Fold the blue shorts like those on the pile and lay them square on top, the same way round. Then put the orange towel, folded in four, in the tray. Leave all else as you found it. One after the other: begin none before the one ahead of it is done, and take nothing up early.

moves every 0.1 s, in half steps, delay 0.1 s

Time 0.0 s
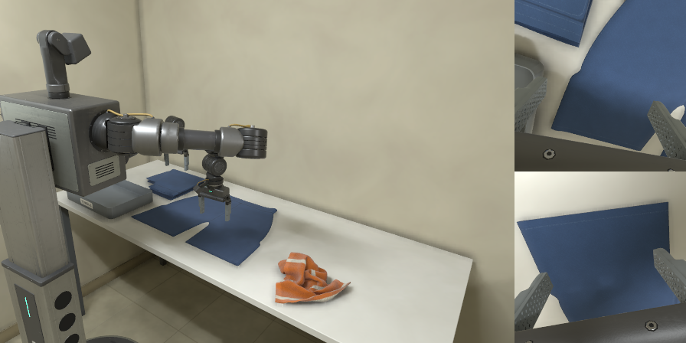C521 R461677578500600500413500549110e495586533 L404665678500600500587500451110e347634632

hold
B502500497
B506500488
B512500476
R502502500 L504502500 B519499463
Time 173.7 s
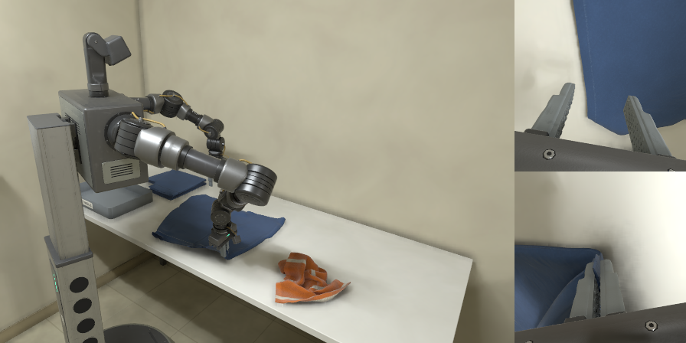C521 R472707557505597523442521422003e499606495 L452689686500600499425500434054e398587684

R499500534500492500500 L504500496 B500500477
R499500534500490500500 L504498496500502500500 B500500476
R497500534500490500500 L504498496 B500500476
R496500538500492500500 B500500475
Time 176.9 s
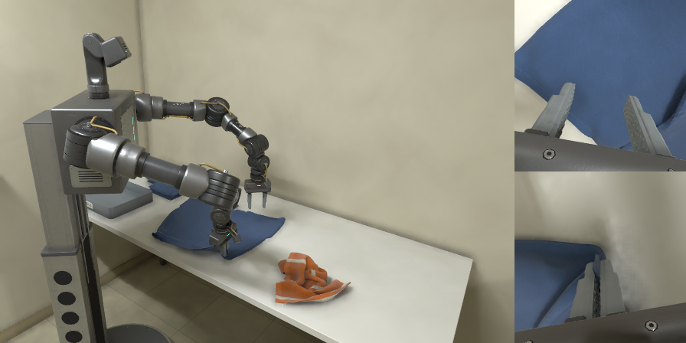C521 R472707558504597523442521421003e473608489 L504689623500600499402500479054e457587648

R499500518500496500500 L496500506 B500500492
R499498516500496500500 L496500506 B500500493
R499498516500496500500 L496500506 B500500495
R500500512 L498500508500498500500 B500500496
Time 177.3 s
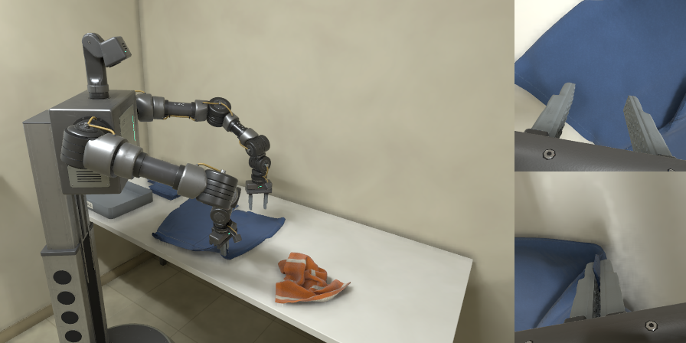C521 R472707559504597523443521421003e471608489 L504689622500600499402500480054e458587647

R500500510500498500500 L496500508 B500500497
R498500508500498500500 L496500506
R496498506500498500500 L496500506
R494500504500498500500 L498498506500498500500 B502500501
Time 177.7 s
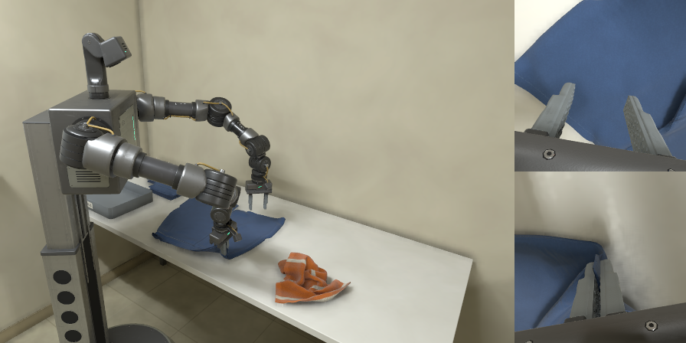C521 R472707560504597523443521420003e471608490 L504689622500600499402500480054e459587648

R492500502 B504500501
R490500500 L498500504 B506500502
R486500497 B507500502
R482500497 L500500504 B509500503
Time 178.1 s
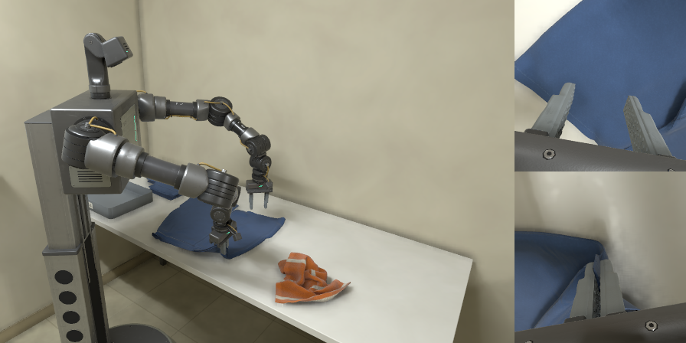C521 R472707561504597524444521420003e472608491 L505689623500600499402500479054e460587649

R478500495 B510500503
R476500495 L500500504 B512500503
R474502493 B513500503
R472500493500502500500 B514500504
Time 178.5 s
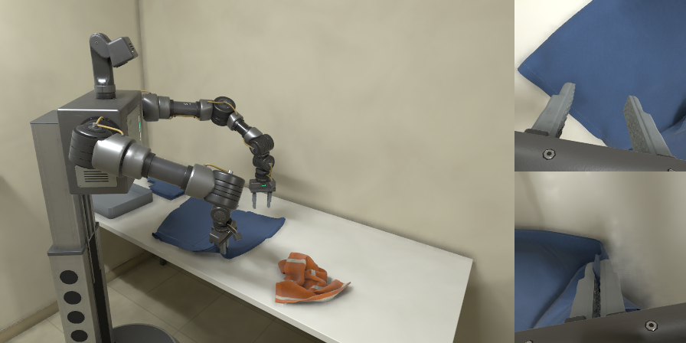C521 R472707561504597524445522419003e477609491 L509689626500600499402500478054e463587651

R470500491 L500500502 B515500504
R468500491 L498500502500498500500 B516500504
R466500491e498504498 B516500504
R466500491500502502500 B516500504
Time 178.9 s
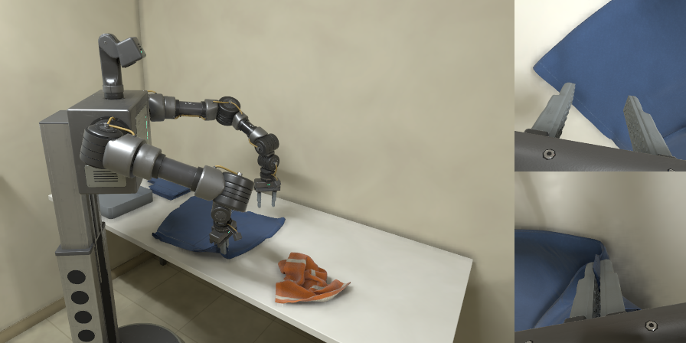C521 R472707561504597524445522419003e483610492 L515689628500600499403500476054e468587653

R466500491 B517500504
R466500489 B517500504
R466500491 B517500505
R466500491498502500500 B517500505
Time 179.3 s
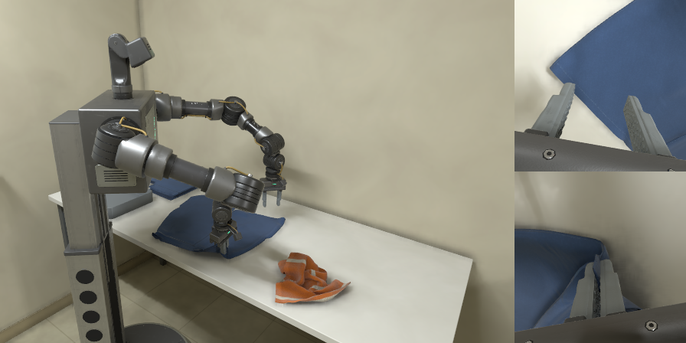C521 R472707561503597524445521419003e490612493 L521689631500600499403500475054e474587655

R466500491 B516500504
R468500491500502500500e498504504 B515500503
R470500489 L500498498 B514500503
R474500491 B513500504
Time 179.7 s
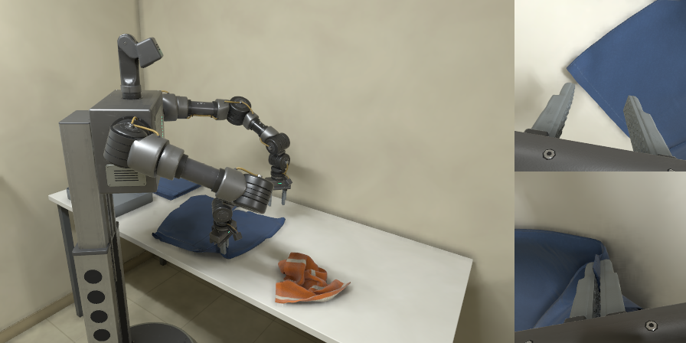C521 R472707561503597523445521419003e497613495 L526689633500600499403500474054e479587657

R476500491 B512500503
R478500493500502500500 B511500503
R480500493 L500500500 B510500502
R484500495 L500500498500502500500 B508500502
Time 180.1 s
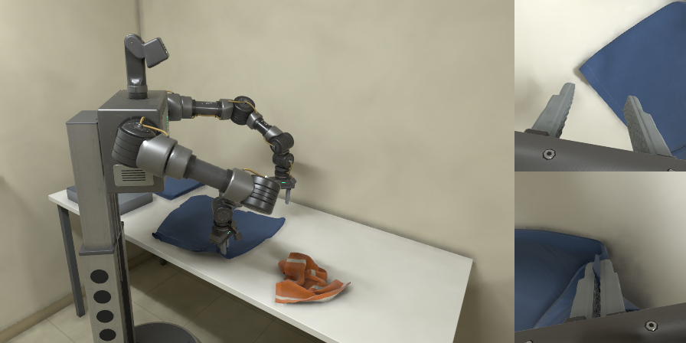C521 R472707561503597524445521419003e503615498 L531689635500600499404500473054e484587659

R488500496 L500500496 B506500501
R490500496
R492500496500502500500 L500498498 B502500500
R496498498 L500498496
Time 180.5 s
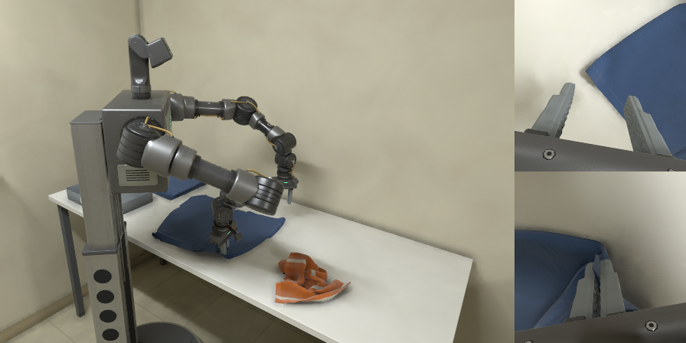C521 R472707561503597523445521419003e505615498 L533689635500600499404499474054e486587659

hold
hold
hold
L498500500
hold
